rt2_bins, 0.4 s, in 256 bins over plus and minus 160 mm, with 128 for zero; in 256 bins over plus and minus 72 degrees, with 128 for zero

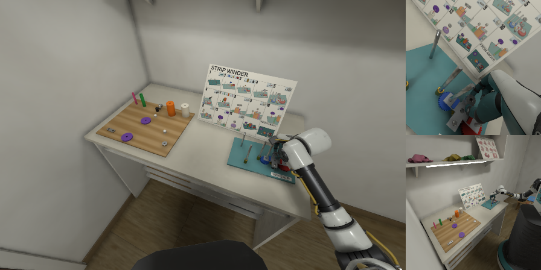R 463 -393 51, 0 1 -100, 97 -25 0, 9, tips 15 30 124, 16 64 125, 6 44 67, -10 40 59, -21 40 53. Base. Head -8 43. Camera 100 -17 598, 68 -10 -72, -14 -99 0

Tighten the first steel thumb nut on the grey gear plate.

0 129 129 128 128 128 71 255 129 129 128 128 128 128 128 129 126 128 128 128 128 128 127 128 128 128 128 128
